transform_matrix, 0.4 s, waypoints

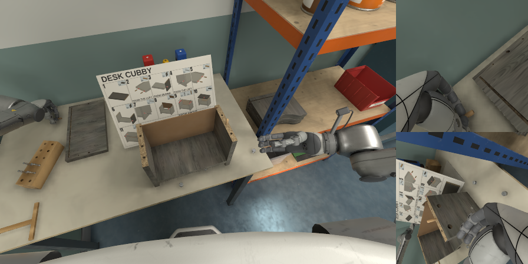R 385 -241 1010, -14 98 14, 56 19 -80, 46, tips 14 20 134, 25 82 135, 6 82 135, -12 83 131. L 710 605 805, 0 0 -100, -99 -13 0, 0, tips 18 -43 123, 19 -60 123, 7 -48 70, -11 -46 62. Base. Head -5 56. Camera 126 -6 1481, 56 -5 -83, -9 -100 0
right matrix: 0.814 0.563 -0.142 0.385 0.038 0.192 0.981 -0.241 0.580 -0.803 0.135 1.010; gripper: 0.046; thumb: 0.014 0.020 0.134; index: 0.025 0.082 0.135; middle: 0.006 0.082 0.135; ring: -0.012 0.083 0.131
left matrix: 0.132 -0.991 0.001 0.710 -0.991 -0.132 0.002 0.605 -0.002 -0.001 -1.000 0.805; gripper: 0.000; thumb: 0.018 -0.043 0.123; index: 0.019 -0.060 0.123; middle: 0.007 -0.048 0.070; ring: -0.011 -0.046 0.062
base: 0.000 0.000 0.000
head: -0.089 0.976

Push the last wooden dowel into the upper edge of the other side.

right matrix: 0.814 0.563 -0.142 0.385 0.037 0.193 0.981 -0.241 0.580 -0.803 0.136 1.010; thumb: 0.014 0.019 0.134
left matrix: 0.130 -0.992 0.001 0.665 -0.992 -0.130 0.002 0.607 -0.002 -0.002 -1.000 0.816; gripper: 0.001; thumb: 0.019 -0.047 0.121; index: 0.020 -0.056 0.121
